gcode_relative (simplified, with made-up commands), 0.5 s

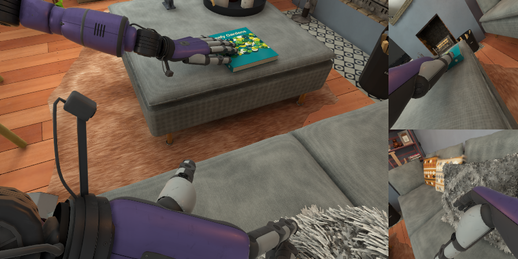R 896 -50 637, 50 60 -62, 73 -68 -7, 168, tips 26 -19 216, 37 182 218, 7 183 219, -22 184 213, -49 181 180. L 977 694 325, 31 15 -94, -85 -38 -35, 53, tips 97 -181 130, 47 -252 169, 8 -270 176, -31 -254 171, -70 -215 149. Camera 795 -241 1057, 10 65 -76, 99 -13 2

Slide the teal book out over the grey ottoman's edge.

T2 G91 G1 X-14.2 Y-2.9 Z-0.3 A0.0 B0.0 C0.0 S37.5
T2 M100 (middle) -0.2 2.9 2.1
